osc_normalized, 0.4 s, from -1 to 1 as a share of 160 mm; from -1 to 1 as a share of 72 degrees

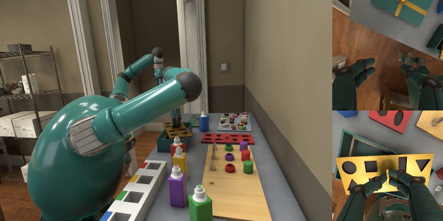R 372 73 90, 2 -6 -100, 10 -99 6, 1, tips 0 -9 145, 12 9 146, -12 9 146. L 330 411 198, 1 0 -100, 0 -100 0, 56, tips 0 37 145, 12 -36 147, -12 -36 147. Base. Camera 289 -822 378, 5 97 -23, 99 -7 -9

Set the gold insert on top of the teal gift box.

[0.000, 0.000, 0.000, 0.000, 0.000, 0.000, 0.87, 0.000, -0.062, 0.019, 0.000, 0.057, 0.015, 0.000, 0.052, 0.015, 0.000, 0.000, 0.000, 0.000, 0.000, 0.000, 0.57, 0.000, -0.052, -0.008, 0.000, 0.041, -0.008, 0.000, 0.041, -0.008, 0.000, 0.000, 0.000]
